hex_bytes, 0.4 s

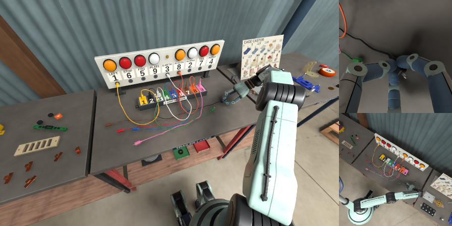R 356 547 575, -67 74 -3, 74 67 3, 5, tips 0 -6 143, 11 4 145, -12 4 145. Base. Head -18 50. Camera 567, 0 76 65, 100 0 0

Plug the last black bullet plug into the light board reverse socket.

80D801812800800800FFF80074186C98E89191C66788491A800800800800800
